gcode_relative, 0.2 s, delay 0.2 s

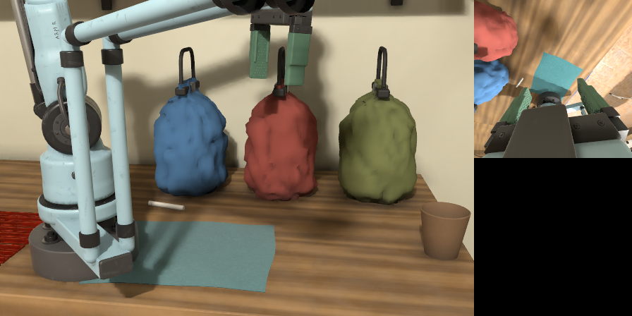R 279 -114 1147, -9 1 -100, -15 -99 0, 94. Camera -223 -713 1234, 56 78 -27, 81 -58 -1

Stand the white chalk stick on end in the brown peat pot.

G91 G1 X-12.6 Y38.2 Z-35.5 A1.9 B4.8 C-8.3 S33.2
